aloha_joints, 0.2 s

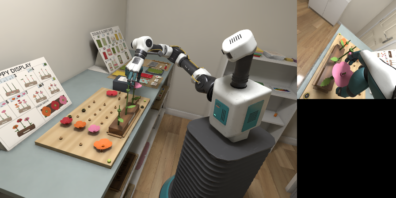R joints 28 101 103 -58 69 146, 429 -337 203, 5 -1 -100, 71 70 3, 75, tips 15 2 124, 24 92 125, 6 92 125, -10 40 64, -21 39 58. Torso joints 178. Base. Camera 778 492 618, -41 -77 -49, -90 41 11
[0.481, 1.759, 1.792, -1.006, 1.200, 2.549, 0.78, 0.015, 0.002, 0.124, 0.024, 0.092, 0.125, 0.006, 0.092, 0.125, -0.010, 0.040, 0.064, -0.021, 0.039, 0.058, 0.178, 0.000, 0.000, 0.000]

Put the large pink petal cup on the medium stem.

[0.482, 1.758, 1.791, -1.006, 1.200, 2.549, 0.81, 0.015, 0.000, 0.124, 0.024, 0.095, 0.125, 0.006, 0.094, 0.125, -0.010, 0.040, 0.065, -0.021, 0.039, 0.058, 0.178, 0.000, 0.000, 0.000]
